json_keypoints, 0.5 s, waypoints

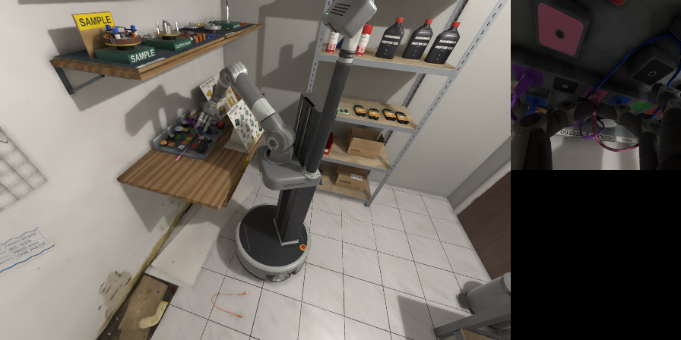R 467 -602 926, 54 -5 -84, 7 100 -1, 4, tips 0 -16 159, 30 94 176, 0 11 161, -30 94 176. Base. Camera 379 812 1689, -18 -72 -67, -98 20 5
{"arm": {"points": [401.9, -596.2, 1027.0, 466.0, -613.5, 926.3, 467.7, -590.1, 926.1], "thumb": [0.0, -16.2, 159.2], "index": [30.3, 94.3, 176.3], "middle": [0.0, 10.7, 161.4], "ring": [-30.3, 94.2, 176.1]}, "base": [0.0, 0.0, 0.000]}

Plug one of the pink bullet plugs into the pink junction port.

{"arm": {"points": [396.2, -595.7, 1024.2, 459.6, -611.8, 923.2, 461.1, -591.6, 922.9], "thumb": [0.0, -1.1, 149.1], "index": [30.3, 93.8, 176.6], "middle": [0.0, -13.3, 145.3], "ring": [-30.3, 93.8, 176.3]}}
